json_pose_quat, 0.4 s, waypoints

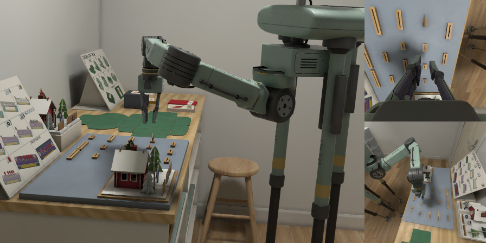R 543 -276 135, 0 0 -100, -93 37 0, 20. Base. Camera 958 1400 516, -30 -93 -22, -96 29 5
{"arm": {"position": [0.543, -0.276, 0.135], "rotation": [0.000, 0.560, -0.829, 0.000], "gripper": 0.020}, "base": [0.000, 0.000, 0.000]}

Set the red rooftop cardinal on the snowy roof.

{"arm": {"position": [0.514, -0.353, 0.089], "rotation": [-0.001, 0.560, -0.828, 0.005]}}
